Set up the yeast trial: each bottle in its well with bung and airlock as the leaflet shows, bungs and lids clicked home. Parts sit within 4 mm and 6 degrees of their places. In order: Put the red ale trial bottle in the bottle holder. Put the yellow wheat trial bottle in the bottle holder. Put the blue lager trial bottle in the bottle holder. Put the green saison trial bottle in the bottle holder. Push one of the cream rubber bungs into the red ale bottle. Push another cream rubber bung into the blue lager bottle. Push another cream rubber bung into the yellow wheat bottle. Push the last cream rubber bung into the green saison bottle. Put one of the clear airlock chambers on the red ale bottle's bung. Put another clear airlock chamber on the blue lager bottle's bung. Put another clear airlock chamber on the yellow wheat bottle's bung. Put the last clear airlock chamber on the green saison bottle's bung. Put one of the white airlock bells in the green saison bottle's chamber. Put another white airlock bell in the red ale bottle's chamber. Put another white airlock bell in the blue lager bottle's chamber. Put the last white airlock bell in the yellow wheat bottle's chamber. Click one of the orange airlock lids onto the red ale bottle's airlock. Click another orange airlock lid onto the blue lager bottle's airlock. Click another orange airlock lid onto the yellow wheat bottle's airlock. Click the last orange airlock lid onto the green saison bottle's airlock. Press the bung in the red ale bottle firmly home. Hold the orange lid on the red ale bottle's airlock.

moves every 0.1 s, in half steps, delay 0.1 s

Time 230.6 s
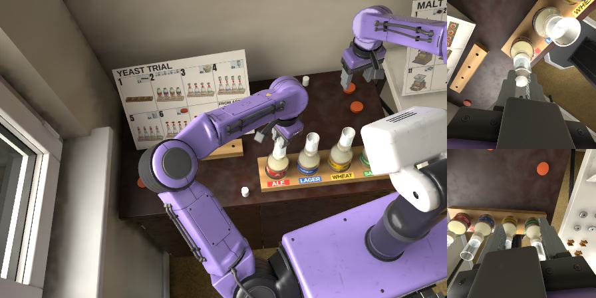C561 R565731418500600500594500533057e599639351 L511742380495600502556504417021e454662326

hold
L499510498500500500519
hold
hold
L500510500
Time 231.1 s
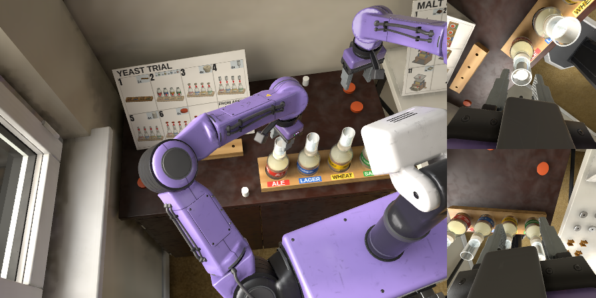C561 R565731418500600500594500533057e599639351 L511742380495600502556504417040e454662326

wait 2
R496516508501500502487 L502498499
R491526518503498500500 L499482498500500500504
R482540538506496500500 L484460490502496499500e482484473
R474554556508492504500 L464450478502494499500e467482455
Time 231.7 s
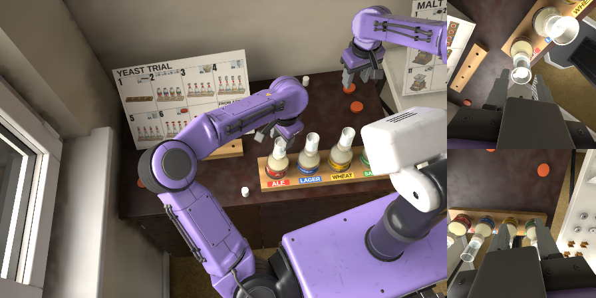C561 R564732419500600501594500533044e598640353 L511740380495600502556504417042e454661325

R465566574512490505500 L431462461499490498500e445490434
R460576583516488507500 L405488449499488498500e430502420
R457578589516488507500 L394518443497488497500e421520418
R455580590518486509500 L396540444497488497500e424532422
